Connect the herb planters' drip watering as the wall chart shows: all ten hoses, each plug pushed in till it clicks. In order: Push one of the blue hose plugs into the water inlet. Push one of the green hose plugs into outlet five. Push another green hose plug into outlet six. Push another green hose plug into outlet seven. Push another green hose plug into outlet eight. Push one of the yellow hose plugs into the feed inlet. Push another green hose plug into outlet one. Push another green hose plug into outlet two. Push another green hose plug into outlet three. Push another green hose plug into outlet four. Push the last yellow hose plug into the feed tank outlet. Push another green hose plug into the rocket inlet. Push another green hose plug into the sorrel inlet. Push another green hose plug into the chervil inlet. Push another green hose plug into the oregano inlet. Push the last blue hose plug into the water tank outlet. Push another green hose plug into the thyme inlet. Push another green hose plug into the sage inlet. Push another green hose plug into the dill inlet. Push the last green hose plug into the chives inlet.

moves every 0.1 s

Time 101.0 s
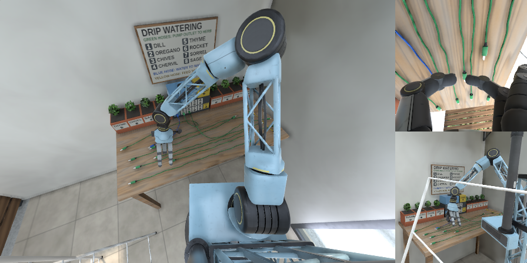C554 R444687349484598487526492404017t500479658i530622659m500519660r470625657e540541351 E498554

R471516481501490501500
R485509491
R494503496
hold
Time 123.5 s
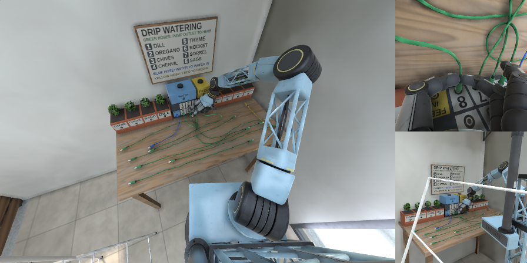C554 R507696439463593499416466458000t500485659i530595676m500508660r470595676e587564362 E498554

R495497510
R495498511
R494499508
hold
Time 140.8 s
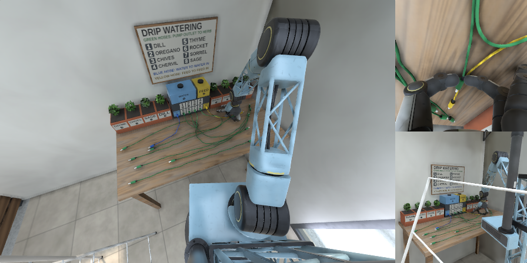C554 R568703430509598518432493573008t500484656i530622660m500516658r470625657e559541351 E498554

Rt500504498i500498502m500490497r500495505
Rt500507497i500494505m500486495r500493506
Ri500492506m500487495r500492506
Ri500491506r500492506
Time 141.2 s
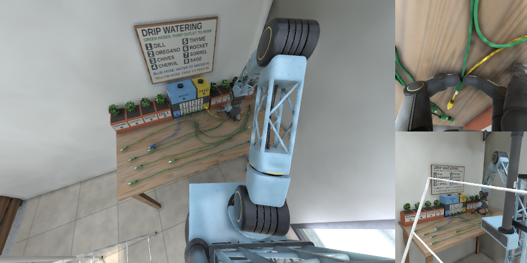C554 R568703430509598518432493573006t500485656i530615665m500514658r470616664e559541351 E498554

Ri500493505m500487494r500492506
Rt500507497i500494504r500492505
Rm500487494r500492505
R500500500500500500500i500495503r500492505
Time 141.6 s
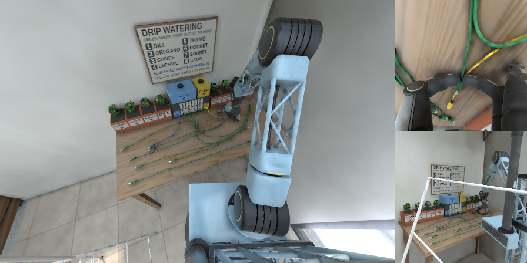C554 R568703430508598519432491573005t500485656i530612668m500513658r470607670e560541350 E498554

Rr500492505
Rt500508496m500486493r500492505
hold
R500500500500500500500
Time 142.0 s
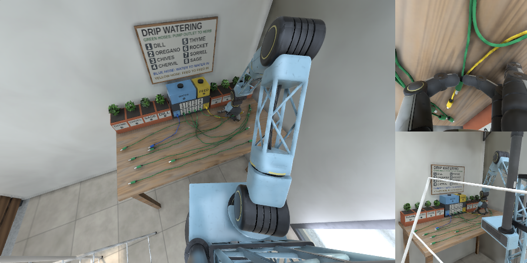C554 R568703430507598520432490573005t500485657i530608670m500513659r470599675e561540350 E498554

hold
Rt500509496m500486492r500501499
hold
R500500500500500500500
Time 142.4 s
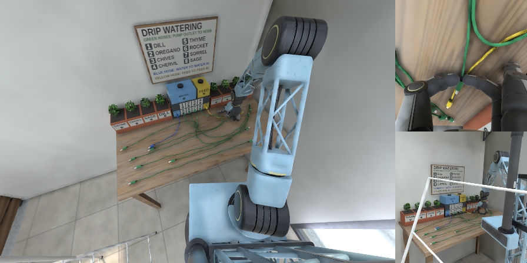C554 R568702430506598521432489573005t500485657i530606672m500513660r470599675e562540349 E498554

Rm500485492r500498501
hold
hold
hold
Ri500503498m500486492r500501499
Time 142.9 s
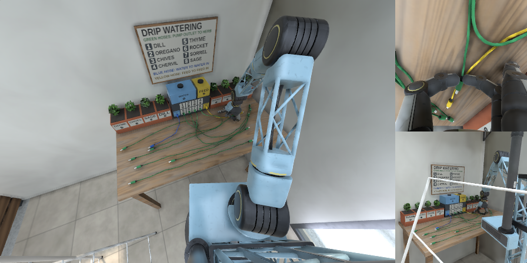C554 R568702430505598521432488573005t500485657i530604672m500513660r470597676e562540349 E498554

Rt500504497i500509494m500492495r500512493
Rt500498500i500513491m500500499r500521487
Rt500496500i500518487m500504500r500522485
Ri500511491r500516489
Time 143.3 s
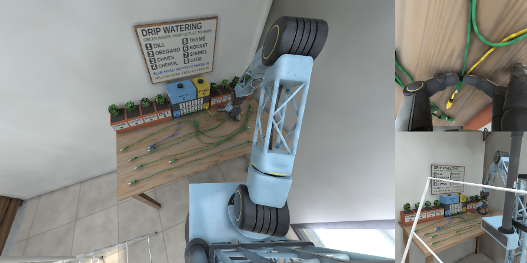C554 R568703430506598521432489573009t500483657i530617663m500515660r470617663e562540349 E498554

Rt500496501i500505496m500504501r500510492
Rt500498500i500505496m500502500
Ri500505496
Rt500501500i500505496
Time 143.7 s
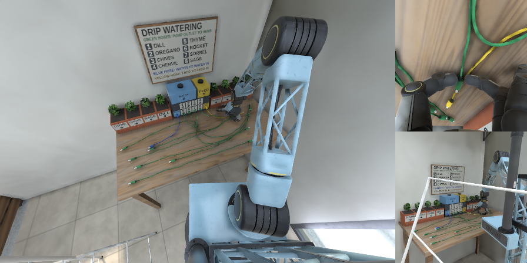C554 R568703430506598521432489573014t500480657i530621660m500517660r470625657e562540349 E498554

Ri500504496
hold
Ri500503497
Ri500505496
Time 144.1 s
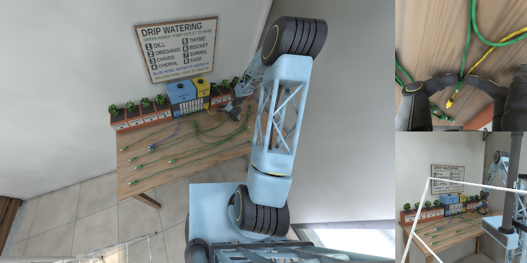C554 R568703430506598521432489573013t500481658i530621660m500517660r470625657e562540349 E498554

R500502499499500499500
R500505496498500497500i500503497
R499506495498500497500t500503500m500497500
R499506496498500498500t500504501m500499501
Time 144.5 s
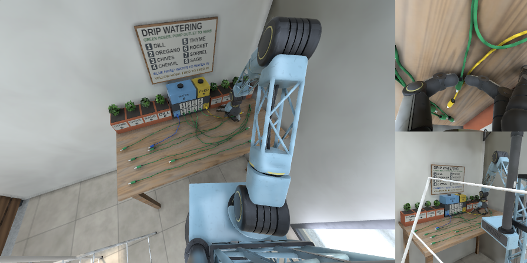C554 R568703430509598519432492573011t500483657i530625657m500517659r470625657e559540350 E498554

Rm500501501
Rt500503501
Rt500503501
Rm500501501
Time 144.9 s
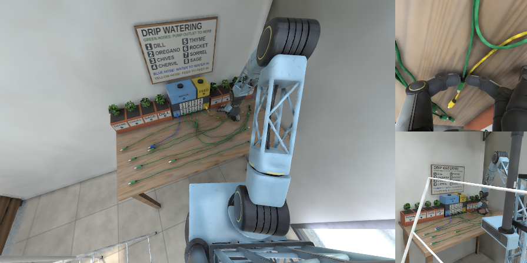C554 R568703429509598518432493573008t500487657i530625657m500519659r470625657e558540350 E498554

Rt500503501
Rt500503501m500501502
Rm500501502
Rt500498501
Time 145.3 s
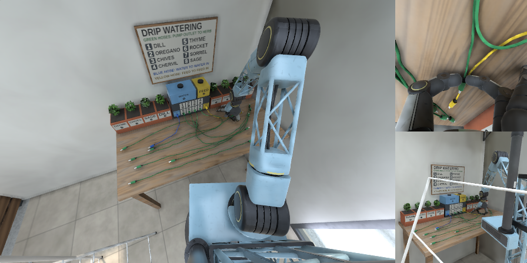C554 R568703429509598518432493573006t500490657i530625657m500519659r470625657e558540350 E498554

Rt500500499i500497502m500496499r500499501
Rt500504497i500493506m500490497r500495504
Rt500507495i500493506m500486494r500492507
Ri500492506m500488495r500493506
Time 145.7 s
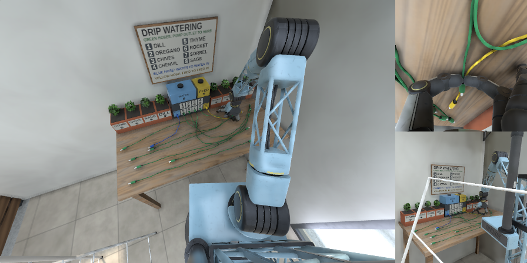C554 R568704429509598518432493573000t500492655i530619662m500515656r470620662e558541350 E498554

Rt500505498i500492506m500492498r500492506
Ri500492506m500491497r500492506
Rt500505498i500492505r500493505
Rt500506497i500492505m500489496r500492505
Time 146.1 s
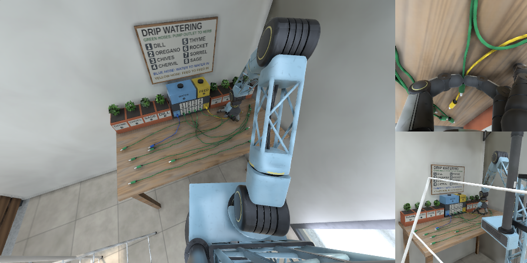C554 R568703429509598519432492573000t500492655i530614665m500514657r470611668e559540350 E498554

Ri500492505
R501499498i500492505r500494503
R501489498i500492505r500494503
R501479499t500507497i500492505m500489495r500494503
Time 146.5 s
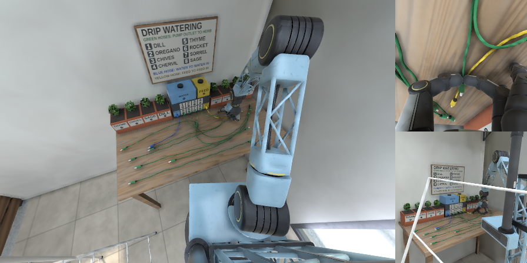C554 R568701429509598518432493573000t500492656i530608669m500514658r470602673e559539349 E498554

R500472500i500492505m500490496r500493503
R500476500t500504498i500492504m500494498r500494503
R500488500t500503499i500492504m500496499r500494502
Ri500493504
